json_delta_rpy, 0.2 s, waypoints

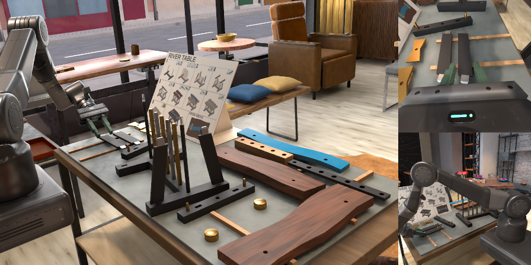R 461 337 43, 2 -84 -54, -100 -2 0, 40. Base. Camera -71 -1003 532, 55 76 -35, 79 -60 -8

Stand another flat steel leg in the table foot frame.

{"arm": {"position": {"x": -0.8, "y": -0.2, "z": -7.5}, "rotation": {"roll": 0.1, "pitch": 0.0, "yaw": 0.0}}}
